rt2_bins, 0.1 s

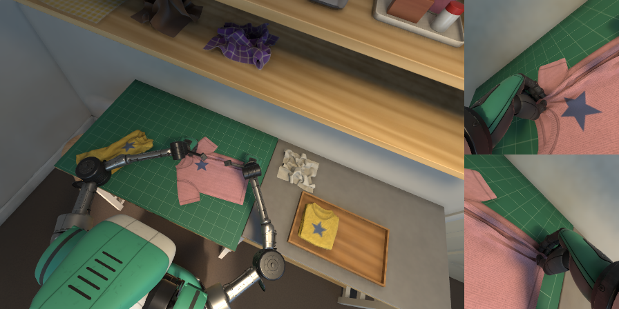R 728 -185 14, 0 0 -100, 99 14 0, 2, tips 16 45 120, 21 61 124, 4 63 124, -13 62 122, -28 64 109. L 686 84 14, 0 -1 -100, -99 -15 0, 1, tips 16 -45 120, 21 -60 123, 4 -63 123, -13 -62 121, -28 -64 109. Base. Camera 220 -203 1007, 48 10 -87, 39 -91 12

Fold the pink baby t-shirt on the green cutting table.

0 128 128 128 128 128 128 255 128 128 128 128 128 128 128 128 128 128 128 128 128 128 128 127 128 128 128 128 128 255 128 128 128 128 128 128 128 129 128 128 128 128 128 128 128 128 128 128
